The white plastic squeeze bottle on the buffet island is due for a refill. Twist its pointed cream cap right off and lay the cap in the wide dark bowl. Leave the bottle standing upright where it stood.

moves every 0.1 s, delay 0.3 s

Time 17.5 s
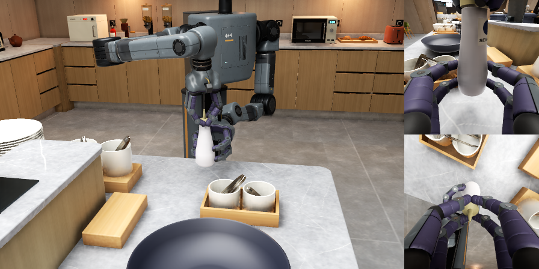C521 R498602554501599510407505464000t523492675i522508673m478509676r478488674e412553608 L500633558462523410408499539050t522536675i522467674m478464674r478539675e571637711

R500500501500449498500
R499499502500449498500
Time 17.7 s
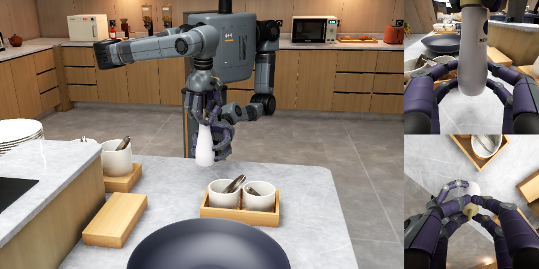C521 R499602554499600509427506432000t523492675i522508673m478509676r478488674e413555607 L500632558462523410408499539050t522536675i522467674m478464675r478539676e571637711

R499499502500450498500
R499499501499454498500
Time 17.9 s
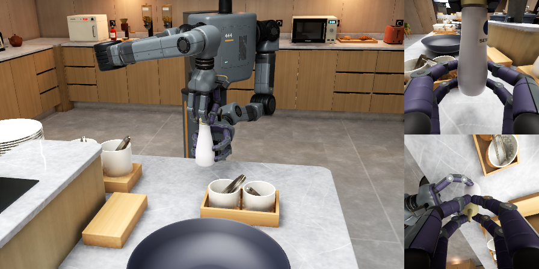C521 R499602554498600508458506409000t523492675i522508673m478509676r478488674e413556606 L500632558462523410408499539050t522536675i522467674m478464675r478539676e571637712

R499498501499459499500
R500497501500468499500
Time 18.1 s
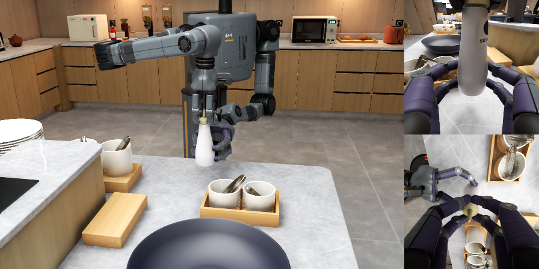C521 R499602555497600506495506400000t523492675i522508673m478509676r478488674e413556606 L500632558462522410408500539050t522536675i522467674m478463675r478539676e571637712

R500498500500477499500
R500499500500487500500
